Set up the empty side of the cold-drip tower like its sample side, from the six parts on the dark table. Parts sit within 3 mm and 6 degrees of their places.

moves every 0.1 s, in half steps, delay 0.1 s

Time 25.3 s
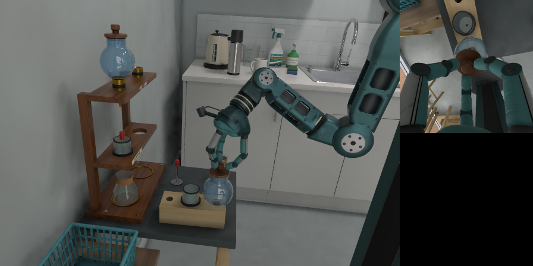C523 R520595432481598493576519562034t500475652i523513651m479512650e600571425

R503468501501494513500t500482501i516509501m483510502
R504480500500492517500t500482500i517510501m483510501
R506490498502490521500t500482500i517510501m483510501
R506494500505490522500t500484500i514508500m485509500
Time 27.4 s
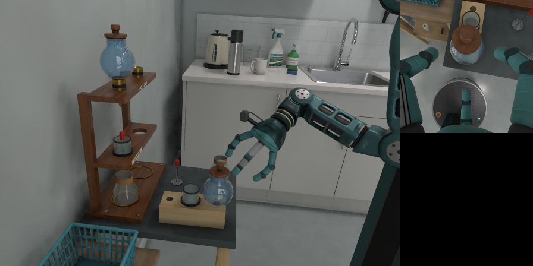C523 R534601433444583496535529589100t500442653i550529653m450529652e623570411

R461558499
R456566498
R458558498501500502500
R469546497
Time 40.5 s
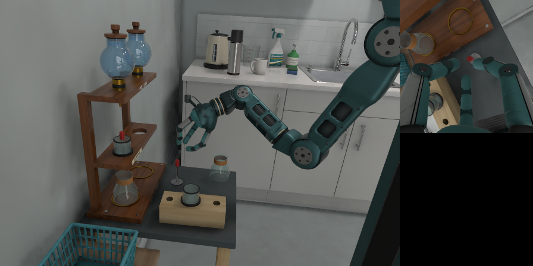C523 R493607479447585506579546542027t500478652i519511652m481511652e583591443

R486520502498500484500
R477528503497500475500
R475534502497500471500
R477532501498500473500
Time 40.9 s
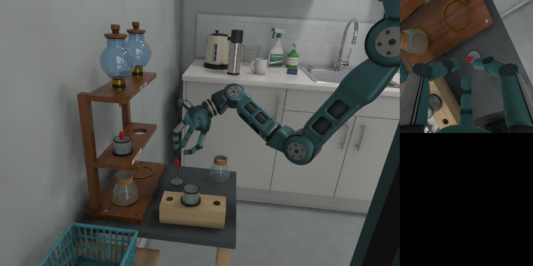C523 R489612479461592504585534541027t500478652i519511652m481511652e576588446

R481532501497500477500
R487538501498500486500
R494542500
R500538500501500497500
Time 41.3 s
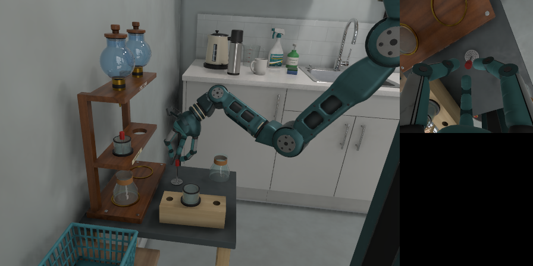C523 R487620479472596503588524541027t500478652i519511652m481511652e571585448

R500530500
R500516500
hold
R500500500
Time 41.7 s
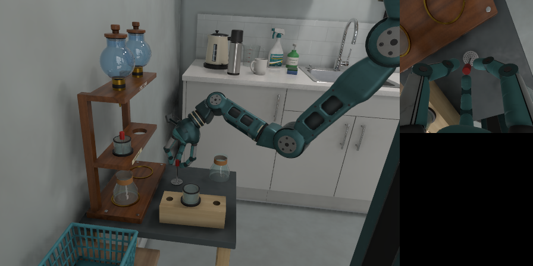C523 R487624479473596503588524541027t500478652i519511652m481511652e571585448

Rt500503500i498499500m502499500
Rt500505500i496497500m504498500
Rt500505500m504498500
Rt500505500i495497500m504497500
Rt500505500i495497500m504497500
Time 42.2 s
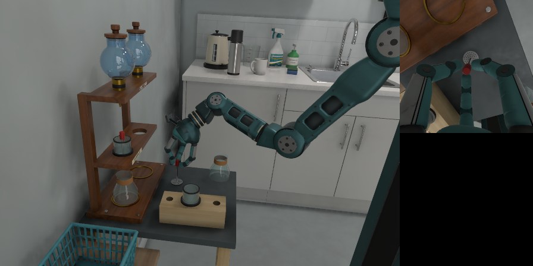C523 R487624479473596503588524541017t500484653i515509653m485509653e571585448

Rt500505500i495497500m504497500
Rt500505500i495497500m505497500
Rt500503499i496498498m504498498
Rt500507496i490494494m510494494
Rt500512493i484491489m515491490
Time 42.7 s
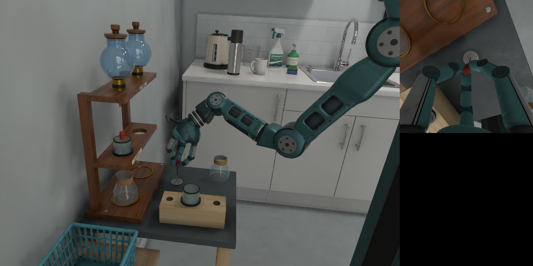C523 R487624479473596503588524541011t500487653i512507653m488507653e571585448

Rt500513493i483490489m516491490
Rt500512493m516491490
R500496500i484491490
R500482500
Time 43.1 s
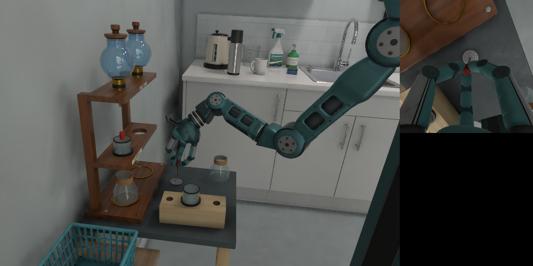C523 R487624479473596503588524541009t500488652i511506652m488507652e571585448

R500466500
R500458500
R500460500
R500476500
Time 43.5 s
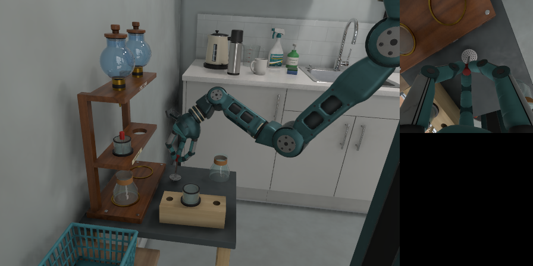C523 R487618479473596503588524541009t500488652i511506652m488507652e570584448

R500492500
hold
hold
R506486483
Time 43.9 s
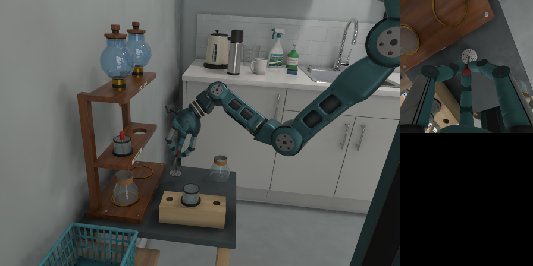C523 R487616479473596503588524541009t500488652i511506652m488507652e570584449

R511470463
R515454440501498497500
R518444426501496497500
R523440417
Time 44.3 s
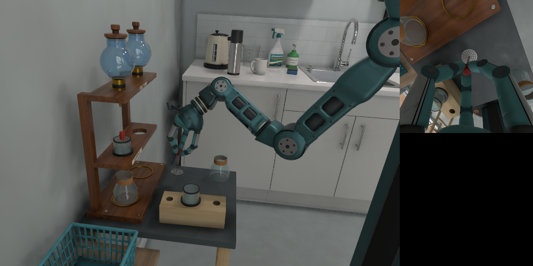C523 R490607468473596504588523542009t500488652i511506652m488507652e571586444

R524440415499496498500
R523440413499496498500
R522442411499494496500
R522448411500494496500
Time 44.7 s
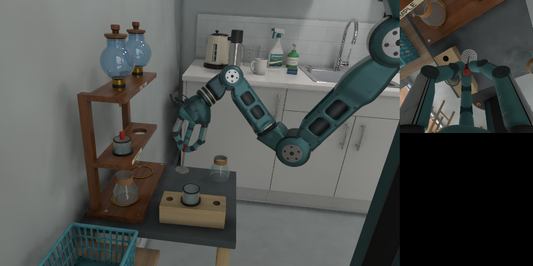C523 R495595450474597503587522544009t500488652i511506652m488507652e570587438

R522456416500492496500
R519474430500490494500
R516492448500486494500
R509516468500486494500
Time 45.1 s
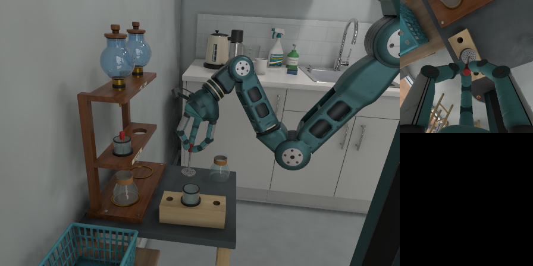C523 R499589435478597502584518551009t500488652i511506652m488507652e567587433

R505532485500488494500
R502540495500492496500
R501536497
R500524500
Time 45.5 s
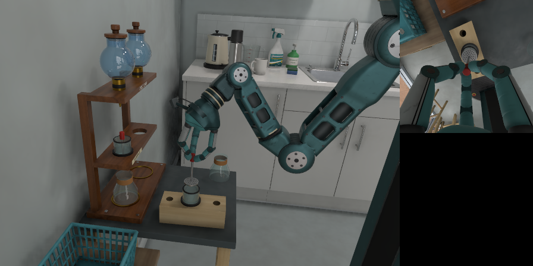C523 R500596433481598501582516556009t500488652i511506652m488507652e571589431

R500508500
hold
R500500500
R500502500
R500508500
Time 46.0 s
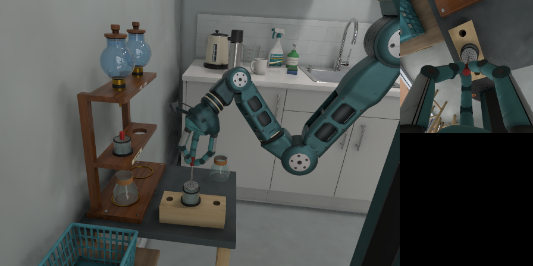C523 R500597433480598501582516556009t500488652i511506652m488507652e572589431

R500514500t500511495
R500518500
R500522500498500501500
R500530500
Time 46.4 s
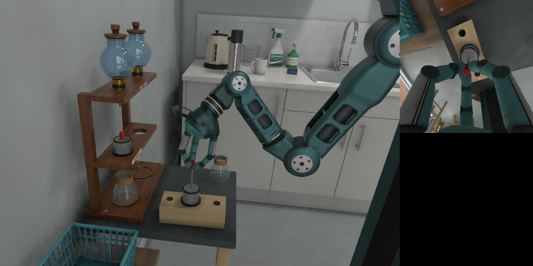C523 R500601433480598501582516556009t500488652i511506652m488507652e574590431

R500540500
R500546500
R500546500
R500544500
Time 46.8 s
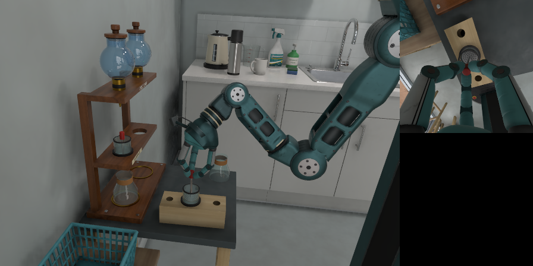C523 R500610433480598500582516556009t500488652i511506652m488507652e579592430

R500540500
R500530500
R500522500
R500512500
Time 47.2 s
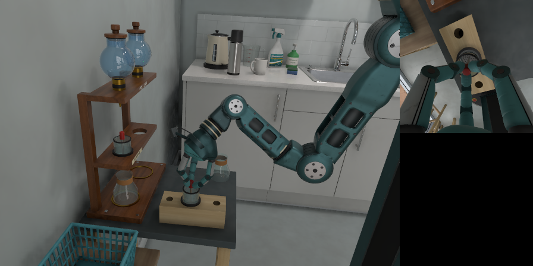C523 R500616433480598500582516555009t500488652i511506652m488507652e582594429

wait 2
Rt500506497i491495495m508495495
Rt500501500i499500500m501500500
Rt500499500i501500500m499500500
Rt500498500i501501500m499501500
Rt500498499i502501499m498501499
Rt500497500m498501500
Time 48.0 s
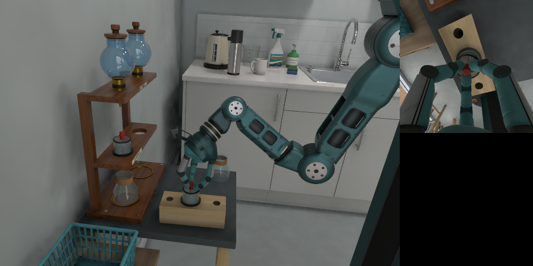C523 R500617433480598500582517555013t500486652i513507653m487508653e583594429

Rt500495500i504502500m496502500
Rm497501500
hold
hold
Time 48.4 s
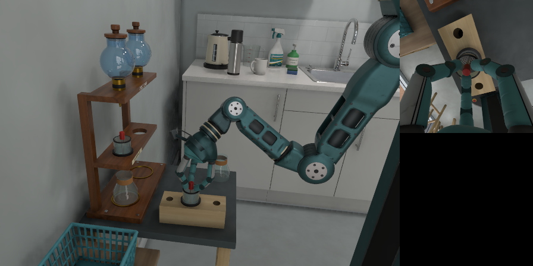C523 R500617433480598500582516555022t500481652i516509653m483510652e583594429

R500488500
R500470500
R500460500503498503500t500494500i505503500m495503500
R501462502509496505500t500488500i510506500m490506500
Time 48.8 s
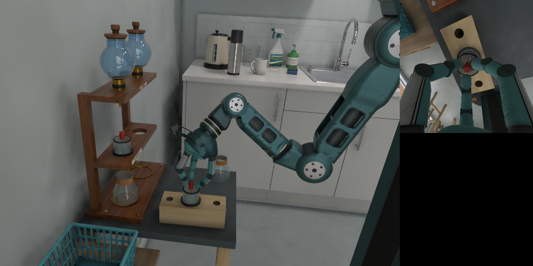C523 R500612433479598501581517556024t500480652i518510653m482510652e581593429

R501468504516494507500t500484500i514508500m486508500
R503472507521492509500t500483500i515509500m485509500
R505474513526490511500t500483500i516509500m484509500
R508476520531490513500t500483500i516509500m484509500
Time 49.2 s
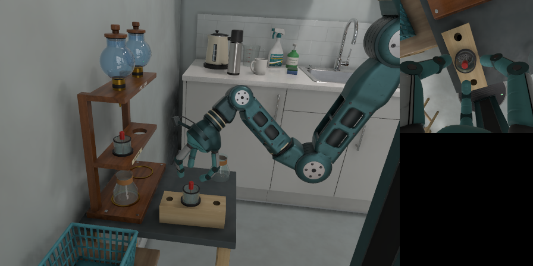C523 R500606435473595513577514562064t500459652i534520653m466520652e581593428

R509480529533488513500t500483500i516509500m484509500
R512484536535488512500t500486500i513507500m487507500
R515488542537488511500t500492500
R519492546536490509500
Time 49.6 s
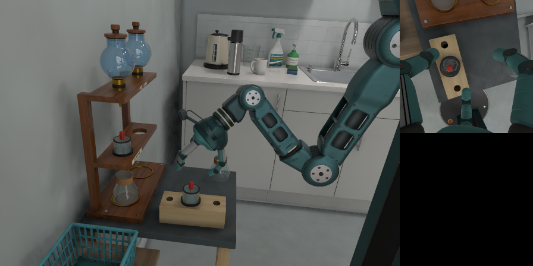C523 R502602443462587533570504571101t500441653i551529653m449529652e586595427

R520496550536490509500
R524500553538490508500
R529506555538490508500
R533510560538490508500
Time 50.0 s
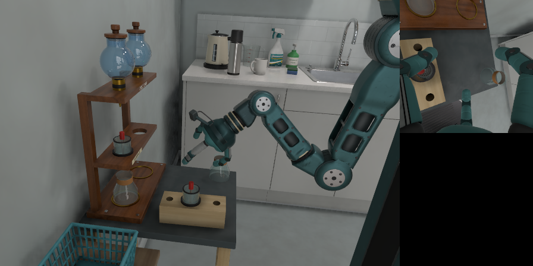C523 R507601454454573551565489575103t500440653i552530653m448530652e596597425

R536516563537490507500
R541520565537488507500
R547524569537488507500
R553528573537488507500
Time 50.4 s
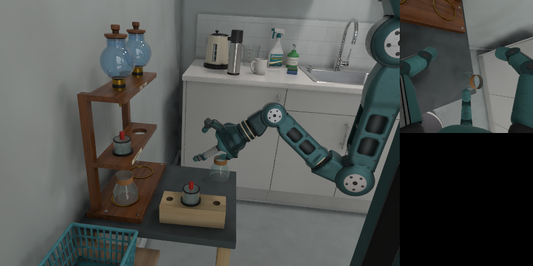C523 R515605469446555564560472575103t500440653i552530653m448530652e611598421

R556530575536486505500
R558532574534484504500
R551528563529486503500
R539522549522488502500
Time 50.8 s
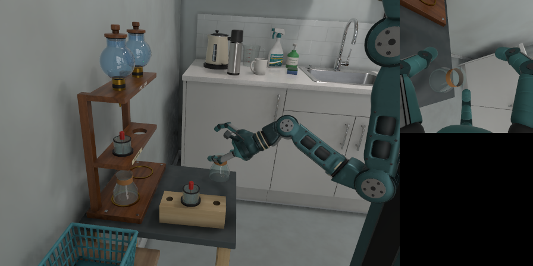C523 R526611483437537568554457573103t500440653i552530653m448530652e618597412

R523512530515492500500
R510504513
hold
R500500500
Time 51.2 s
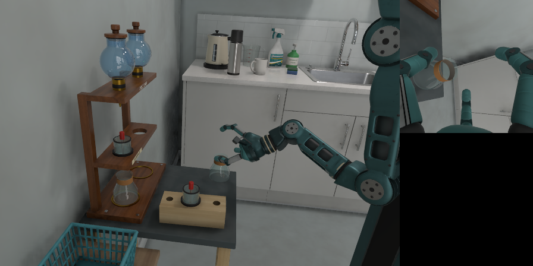C523 R529612487435532568551452572103t500440653i552530653m448530652e618596411

hold
R498514501
R494536507
R489558511
R486574514
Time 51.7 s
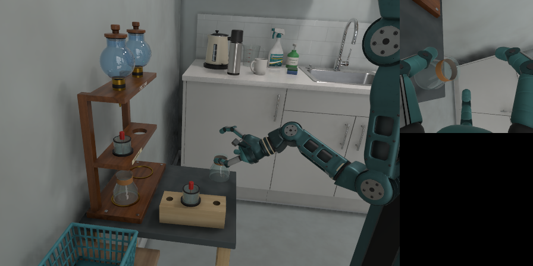C523 R529617488435533568551452572103t500440653i552530653m448530652e617597411

R487574512
R490560508498502501500
R494546507
R496536506500500500500
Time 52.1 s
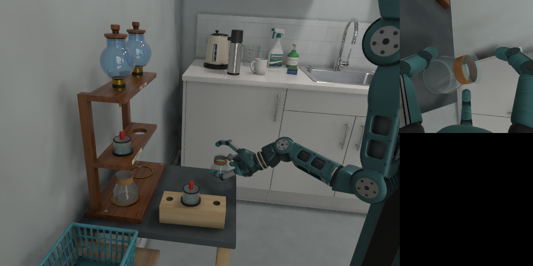C523 R526631491435533569552453571103t500440653i552530653m448530652e615597414

R498526505
hold
hold
hold
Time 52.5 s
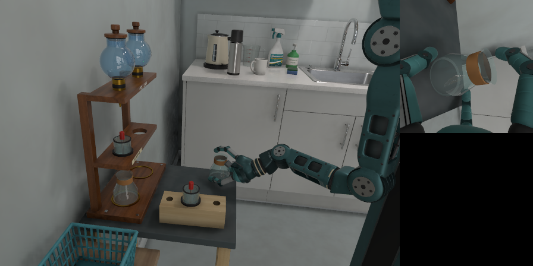C523 R526635491435532569552453571103t500440653i552530653m448530652e614597415

Rt500507500i496498500m505497500
Rt500513500i491495500m510494500
Rt500512500i490494500m511494500
Rt500508500i490494500m511494500
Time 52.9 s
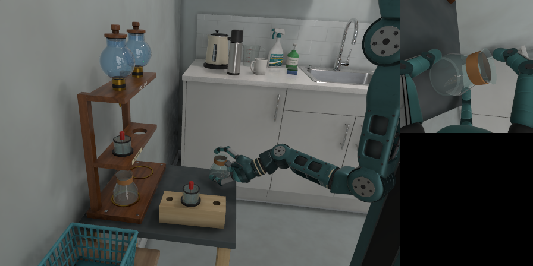C523 R526635491435532569552453571087t500450653i546527653m456526652e614597415

Rt500500499i499499500m501499500
Rt500505499i493496499m506496499
Rt500510498i487492498m513493498
Rt500513498i483490497m516490497
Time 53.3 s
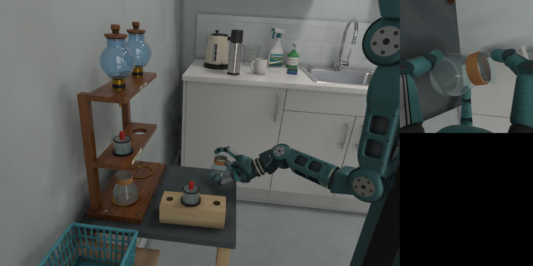C523 R526635491435532569552453571085t500451652i545526653m457525652e615597415

hold
Ri485491498
Rt500512498i491495499m516490497
Rm516490497
R499496498m516490497
R499480498m515489497
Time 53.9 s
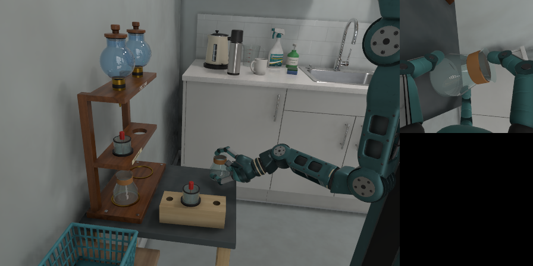C523 R526634491435532569552452571080t500451652i540523652m457525652e615597415

R500468500m515489497
R500462500i492495499m515489497
R500470500i492495499m515488497
R500484500i492495499m515488497
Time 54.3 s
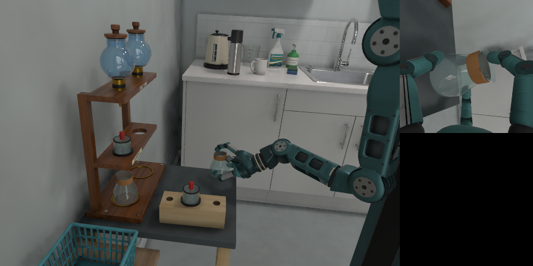C523 R526628491435533569552453571080t500451652i540523652m457525652e615597414

Ri492495499m515488497
Ri492495499m515488497
Rm514487497
R488498496501498502500m514487497
R467498487501492502500m514487497
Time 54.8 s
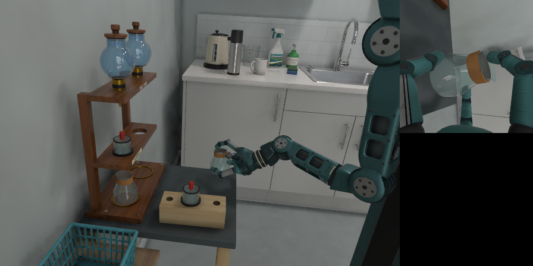C523 R526627491435533569552453571080t500451652i540523653m457525652e615597414

R442496478503484501500m514486497
R418492473503480503500m514486497
R404488470503478503500m514486497
R397486468501476504500i493495499m514486497
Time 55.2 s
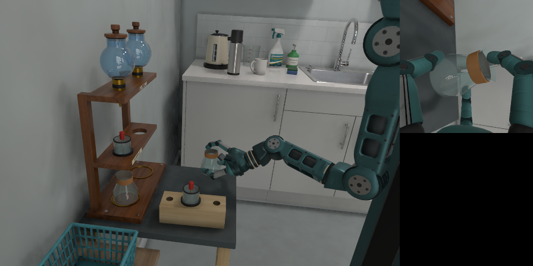C523 R512626486427530562545452576080t500451652i540523653m457525652e609598421

R395486469501476504500i493495499m514485497
R394486472501478504500t500513498i493495498m514485496
R393492474501480504500i494495498m514485496
R392502479501482504500i494495498m514485496
